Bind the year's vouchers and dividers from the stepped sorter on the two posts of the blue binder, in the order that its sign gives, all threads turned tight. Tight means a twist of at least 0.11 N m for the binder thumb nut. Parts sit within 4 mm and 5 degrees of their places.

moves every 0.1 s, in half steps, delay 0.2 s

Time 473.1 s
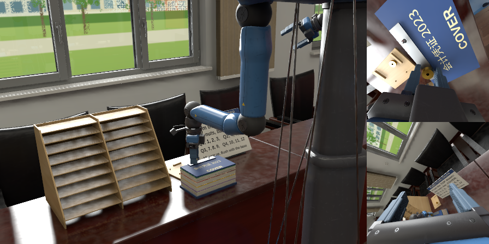C517 R621544685426551544566569530094e665580615 L507663614500600500511500401034e557600552

L500498500500394500500
L500498500500392500500
L500500500502392500500
L500500500502394500500
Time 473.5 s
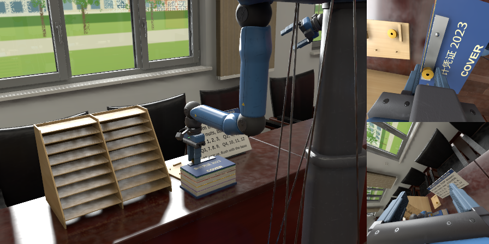C517 R621544685426551544566569530094e665580615 L507663614500600500574500433034e557600552

L500500500500394500500
L500500500500392500500
L500500500500394500500
L498498500500394500500
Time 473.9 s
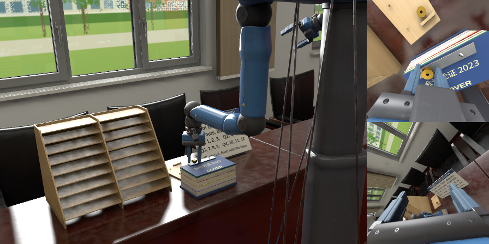C517 R621544685426551544566569530094e665580615 L507663614499600500598501519034e557600552

L498498500500392500500
L500500498502394500500
L500500498502394500500
L500500498500392500500
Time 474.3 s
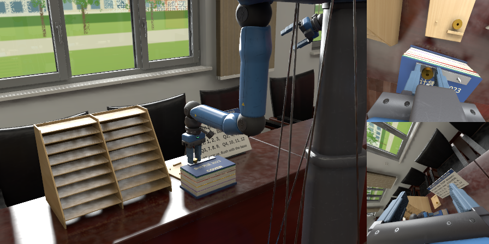C517 R621544685426551544566569530094e665580615 L507663614499600500561500579034e557600552

L500500500500394500500
L500500500502394500500
L500498500502394500500
L500498498500394498500
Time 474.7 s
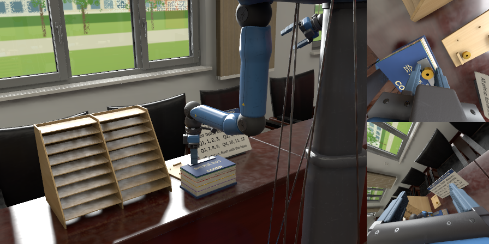C517 R621544685426551544566569530094e665580615 L507663614499600500484500599034e557600552

L500500500500392500500
L500500500500392500500
L500500500502394500500
L500500500502394500500
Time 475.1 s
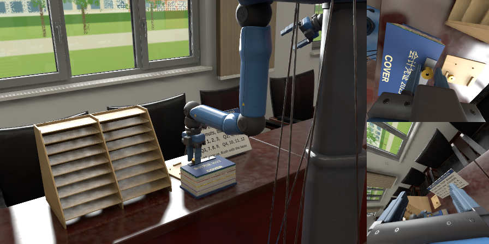C517 R621544685426551544566569530094e665580615 L507663614500600500416500555034e557600552

L502500498500394500500
L502498498500400500500
L500498500500438500500
L500500500500480500487
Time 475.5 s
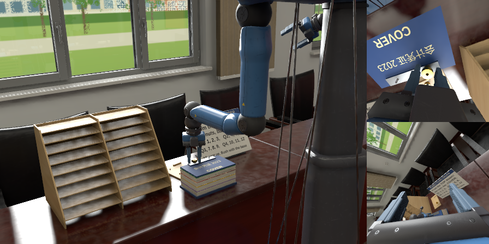C517 R621544685426551544566569530094e665580615 L507663614500600500403500477034e557600551

L500500500
hold
hold
hold
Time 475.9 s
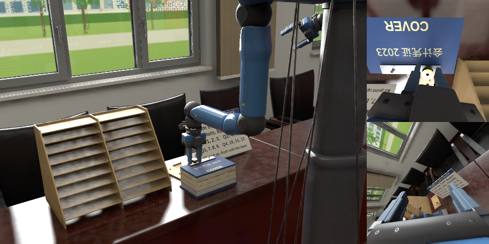C517 R621544685426551544566569530094e665580615 L507663614500600500408500460034e557600551

hold
L500500500500508500500
L500500500500546500494
L500500500500586500500
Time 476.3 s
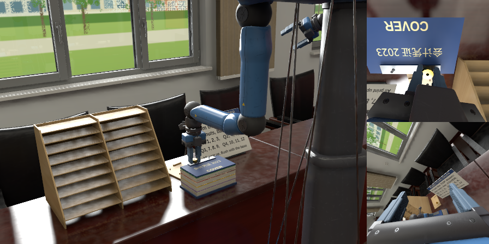C517 R621544685426551544566569530094e665580615 L507663614500600500408500461025e557600552

L500500500500602500500
L498500500500606500500
L498500500500606500500
L500500500500606500500
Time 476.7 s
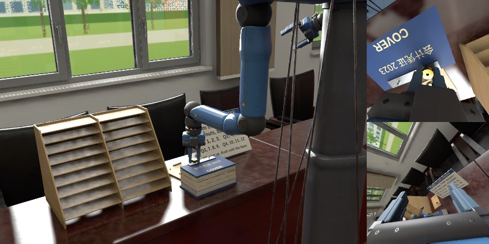C517 R621544685426551544566569530094e665580615 L507663614500600500406500534025e557600551

L500500500500608500500
L500500500498608500500
L500500500500606500500
L500500500500606500500
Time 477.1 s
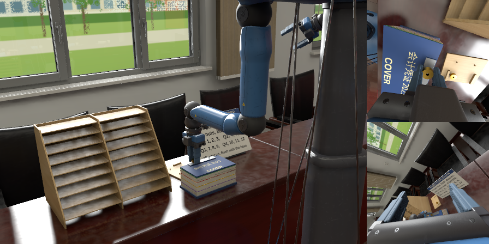C517 R621544685426551544566569530094e665580615 L507663614500600500452500588025e557600552

L500500500500608502500
L500500500500608500500
L500500500498606500500
L500500500500606500500
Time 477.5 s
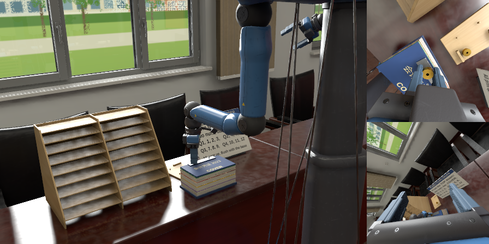C517 R622544685426551544566569530094e665580615 L507663614500600501532500595025e557600552

L500500500500608500500
L500500500500606502500
L500500500500606500500
L500500500498608500500
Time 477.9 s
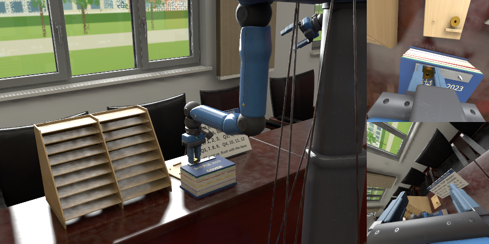C517 R621544685426551544566569530094e665580615 L507663614500600500591500541025e557600552

L500500500500608502500
L500500500500606500500
L500500500500606500500
L500500500500606500500
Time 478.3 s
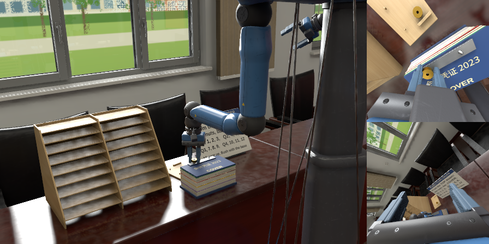C517 R621544685426551544566569530094e665580615 L507663614500600500592500461025e557600552

L500500500500606500500
L500500500500608500500
L500500500500608500500
L500500500500606500500
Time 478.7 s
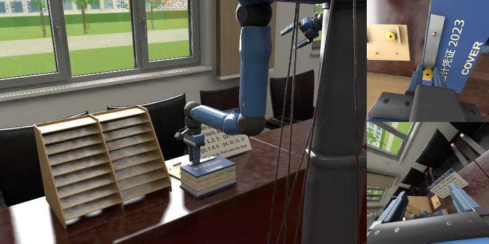C517 R621544685426551544566569530094e665580615 L507663614500600500525500403025e557600552

L500500500500606500500
L500500500500600500500
L500500500500562500500
L500498500500520500500
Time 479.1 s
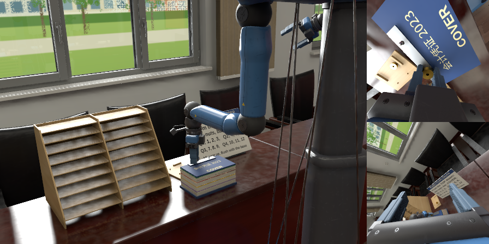C517 R621544685426551544566569530094e665580615 L507664614500600500456500410025e557600552

hold
hold
hold
hold
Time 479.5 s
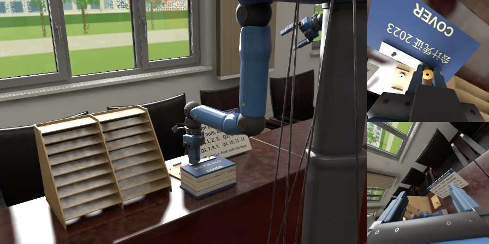C517 R621544685426551544566569530094e665580615 L507664614500600500441500420025e557600552

hold
hold
L500496500500500502510
L500496500500500502508
L500496500500500500500
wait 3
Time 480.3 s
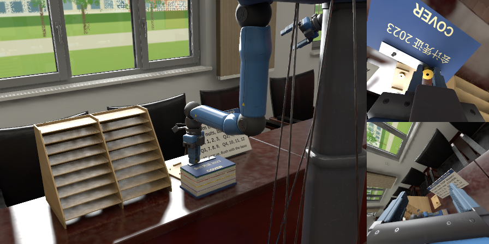C517 R621544685426551544566569530094e665580615 L507663614500600500440500420027e557600552

L500502498500476500500
L500502500500436500500
L500500500500408500500
L500498500500400500500
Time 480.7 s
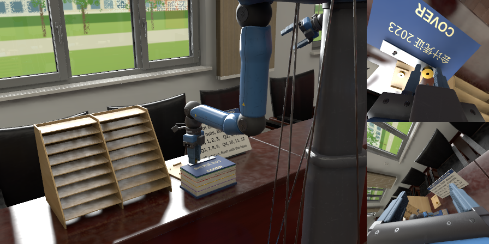C517 R622544685426551544566569530094e665580615 L507663614500600500453500412033e557600552

L502500500500398500500
L500500500500398500500
L500500500500398500500
L500500500502398500500
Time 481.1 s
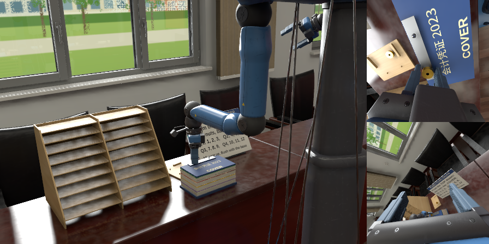C517 R621544685426551544566569530094e665580615 L507663614500600500527500404033e557600552

L500500500502398500500
L500498500500398500500
L500498500500398500500
L500500500500400500500
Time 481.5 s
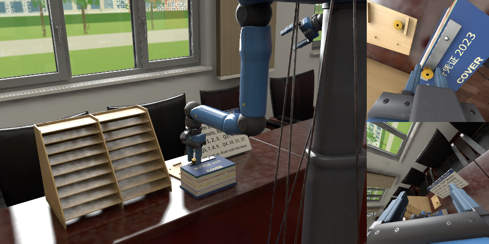C517 R621544685426551544566569530094e665580615 L507663614500600501588501452033e557600552

L500500500500398500500
L498498500500398500500
L498500500500398500500
L500500500502398500500
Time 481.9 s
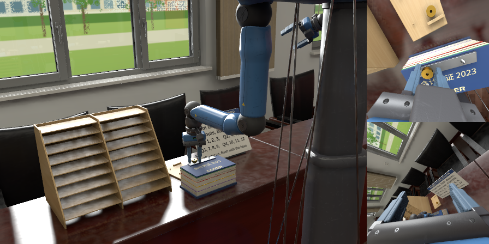C517 R621544685426551544566569530094e665580615 L507663614499600500596501528033e557600552

L500500498502422500500
L500500498500464500500
L500498500500492500486
hold
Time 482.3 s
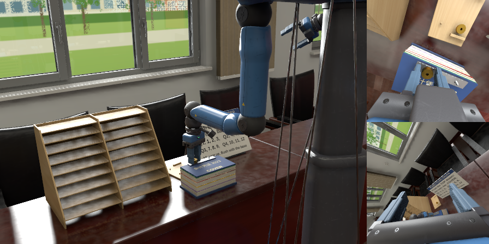C517 R621544685426551544566569530094e665580615 L507663614499600500560500580033e557600552

hold
hold
hold
L500500500500500500492
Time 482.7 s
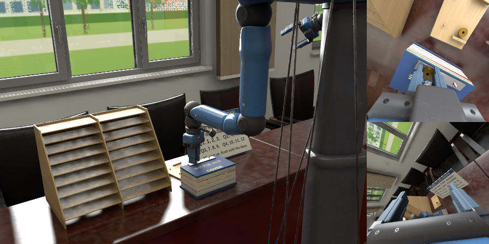C517 R621544685426551544566569530094e665580615 L507663614499600500560500580025e557600552

L500500500500522500500
L500500500500562500500
L500500500500588500500
L500500500498594500500
L500500500498596500500
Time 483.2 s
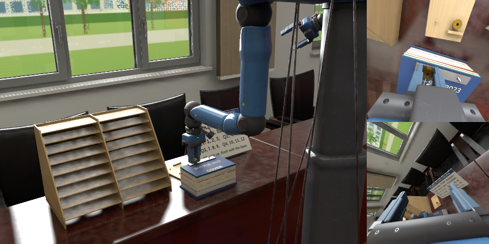C517 R622544685426551544566569530094e665580615 L507663614499600501591500542025e557600552

L500500500500596500500
L500500500500596500500
L500500500500596500500
L500500500500596500500
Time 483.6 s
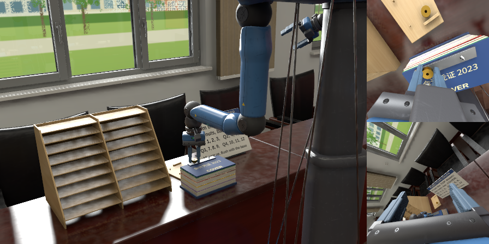C517 R622544685426551544566569530094e665580615 L507663614500600500598500479025e557600552

L500500500500596500500
L500500500500598500500
L500500500500596500500
L500500498500596500500
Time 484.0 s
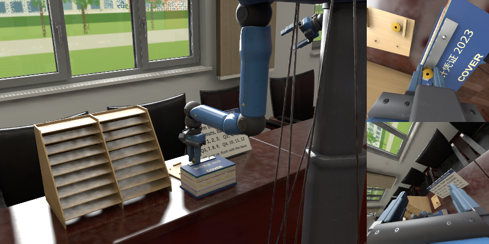C517 R622544685426551544566569530094e665580615 L507663614500600500558500418025e557600552

L500500498500596502500
L500500500500574502504
L500500500500536500500
hold
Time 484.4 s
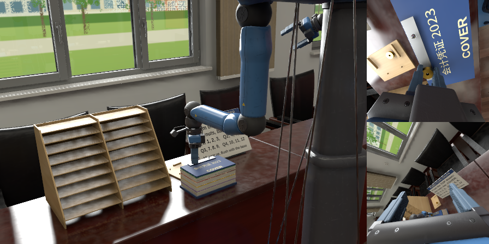C517 R621544685426551544566569530094e665580615 L507663614499600500496500400025e557600551

hold
hold
L500500500500502500500
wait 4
L500502500
hold
hold
L500502500500534500500
L500502500500560500500
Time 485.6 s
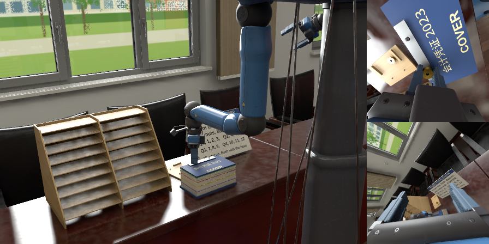C517 R622544685426551544566569530094e665580615 L507663614500600500488500401025e557600551

L500502500500542500490
hold
hold
hold
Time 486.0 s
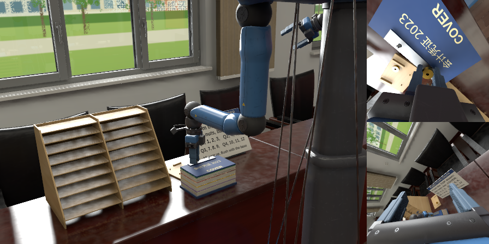C517 R622544685426551544566569530094e665580615 L507663614500600500464500407025e557600551

hold
hold
hold
L500500500500502500513
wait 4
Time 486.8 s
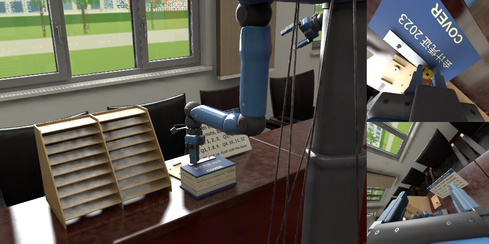C517 R621544685426551544566569530094e665580615 L507663614500600500463500407037e557600551

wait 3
L500484500
L500468500500498500497
L500464502500486500500
L499466506500470500500
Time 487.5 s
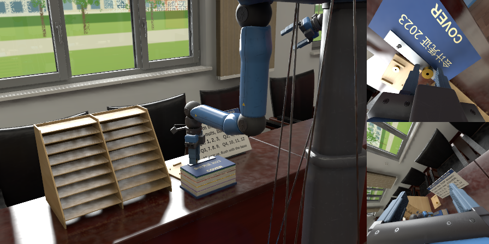C517 R621544685426551544566569530094e665580615 L507661614500600500463500407038e557600551

L497474516498446500500
L496486526498424498500
L495496532500414498500
L494504535500410500500
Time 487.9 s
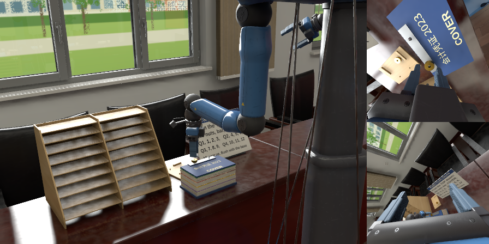C517 R622544685426551544566569530094e665580615 L507654618500600500503500400035e555600554

L496510538500408500500
L493516539500408500500
L491522541500408500500
L491526541500410500500
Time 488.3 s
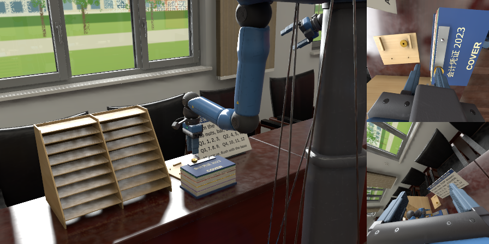C517 R621544685426551544566569530094e665580615 L506656625500600500560500420035e551599561

L489532541500410500500
L489534541500408500500
L489536543500408502500
L489536541502408502500
